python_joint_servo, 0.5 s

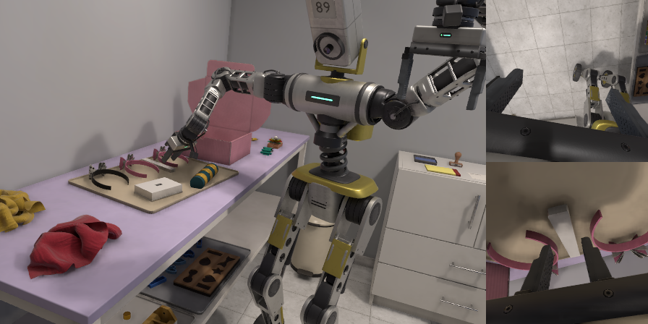R joints 85 99 -120 123 -147 81 -54, 258 -547 56, 6 -64 -77, 100 10 0, 38. L joints -15 132 31 80 129 -105 12, 392 396 441, 0 0 -100, 0 -100 0, 110. Torso joints 416. Base. Camera 1151 606 498, -72 -63 -29, -67 74 9
right.servo_j([1.487, 1.733, -2.097, 2.149, -2.558, 1.416, -0.944])
right.gripper.move(0.038)
left.servo_j([-0.265, 2.298, 0.540, 1.391, 2.247, -1.832, 0.212])
left.gripper.move(0.110)
torso.move(0.416)
base.move(0.000, 0.000, 0.000)

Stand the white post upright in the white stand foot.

right.servo_j([1.429, 1.658, -2.154, 2.046, -2.600, 1.321, -0.861])
